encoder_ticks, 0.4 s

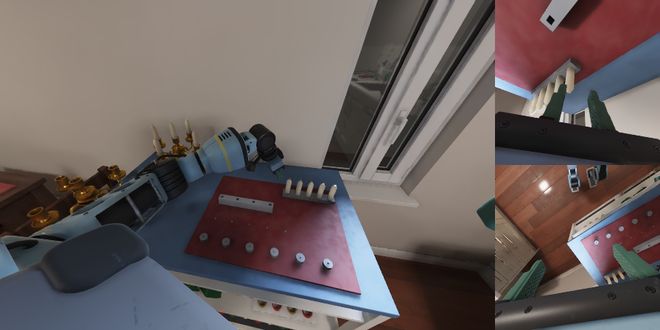R joints 139 34 -67 109 128 -116 89, 335 -147 480, 0 0 -100, 0 100 0, 110. L joints 91 30 -61 70 64 -74 -5, 687 204 154, 39 -21 -90, 62 78 9, 35. Torso joints 447. Base. Head 30 36. Camera 166 44 585, 70 40 -59, 50 -87 0
3635,2435,1288,3285,3499,733,3056,110,3083,2386,1352,2849,2772,1206,1989,35,447,0,0,2048,2390,2462

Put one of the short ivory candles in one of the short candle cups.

3635,2434,1288,3285,3500,734,3057,110,3084,2258,1367,2659,2732,1300,2042,35,447,0,0,2048,2390,2462
